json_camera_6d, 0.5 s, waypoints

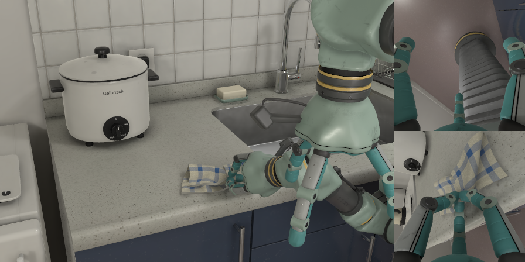R 84 104 1018, -48 15 87, 28 96 -2, 0, tips 0 -7 147, 7 3 146, -7 4 147. L 166 93 576, 0 91 41, -37 -38 85, 142, tips 0 82 147, 71 -41 147, -71 -41 147. Camera 1398, 0 -91 -41
{"right": {"position": [0.084, 0.104, 1.018], "rotation": [0.834, -0.229, 0.501, 0.276, 0.961, -0.020], "gripper": 0.000, "thumb": [0.000, -0.007, 0.147], "index": [0.007, 0.003, 0.146], "middle": [-0.007, 0.004, 0.147]}, "left": {"position": [0.166, 0.093, 0.576], "rotation": [-0.931, 0.155, -0.331, -0.366, -0.382, 0.849], "gripper": 0.142, "thumb": [0.000, 0.082, 0.147], "index": [0.071, -0.041, 0.147], "middle": [-0.071, -0.041, 0.147]}}

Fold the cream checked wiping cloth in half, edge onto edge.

{"right": {"position": [0.090, 0.105, 1.005], "rotation": [0.835, -0.227, 0.502, 0.261, 0.965, 0.002], "gripper": 0.045, "thumb": [0.000, 0.024, 0.124], "index": [-0.029, -0.016, 0.111], "middle": [0.030, -0.017, 0.110]}, "left": {"position": [0.166, 0.093, 0.576], "rotation": [-0.931, 0.154, -0.332, -0.366, -0.383, 0.848], "gripper": 0.142, "thumb": [0.000, 0.082, 0.147], "index": [0.071, -0.041, 0.147], "middle": [-0.071, -0.041, 0.147]}}
